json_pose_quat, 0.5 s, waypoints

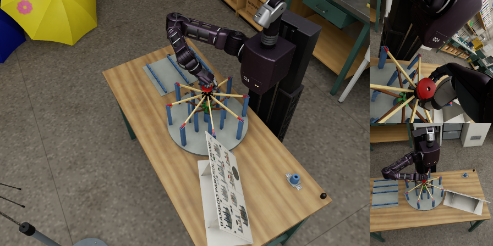R 272 -142 266, 1 0 -100, -52 85 -1, 48, tips 13 9 105, 20 70 106, 5 69 105, -9 35 47, -18 34 43. Base. Camera 944 551 1310, -35 -47 -81, -75 66 -6
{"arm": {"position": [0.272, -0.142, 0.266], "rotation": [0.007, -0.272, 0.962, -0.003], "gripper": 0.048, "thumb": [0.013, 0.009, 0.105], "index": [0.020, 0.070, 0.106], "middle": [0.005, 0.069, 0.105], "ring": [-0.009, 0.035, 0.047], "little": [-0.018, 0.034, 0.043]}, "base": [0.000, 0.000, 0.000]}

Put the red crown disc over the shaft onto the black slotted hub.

{"arm": {"position": [0.272, -0.142, 0.258], "rotation": [0.006, -0.274, 0.962, -0.003], "gripper": 0.034, "thumb": [0.013, 0.021, 0.104], "index": [0.019, 0.065, 0.106], "middle": [0.005, 0.063, 0.104], "ring": [-0.008, 0.034, 0.048]}}
